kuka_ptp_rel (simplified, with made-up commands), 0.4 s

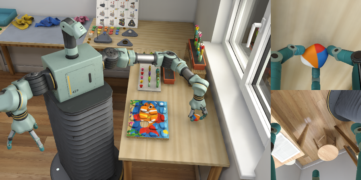R joints 109 80 -78 136 -117 138 108, 279 -358 263, 0 0 -100, 17 99 0, 142, tips 0 -82 147, 71 41 147, -71 41 147. L joints 67 69 -71 79 -131 101 -106, 480 545 55, 4 3 -100, 12 -99 -3, 49, tips 0 33 146, 28 -16 145, -28 -16 146. Torso joints 321. Base. Camera 1162 -453 1181, -61 48 -63, 60 80 2

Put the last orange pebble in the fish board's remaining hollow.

R: PTP_REL {A1 -0.04, A2 -0.07, A3 -0.04, A4 -0.08, A5 -0.04, A6 -0.02, A7 0.00}
L: PTP_REL {A1 -2.65, A2 3.34, A3 1.39, A4 24.28, A5 -2.19, A6 3.73, A7 23.33}
L: GRIP(34.4)
